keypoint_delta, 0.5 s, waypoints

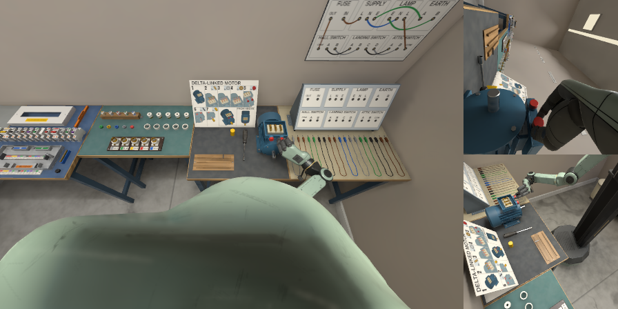R 272 738 490, -17 24 96, -86 -50 -3, 7, tips 20 37 148, 21 73 150, 8 54 76, -14 51 68. Base. Camera 914, 0 88 48, 100 0 0

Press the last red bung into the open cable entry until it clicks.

R499499517495497499508505500t505541482i508458478m500500500r500500500 B500500500
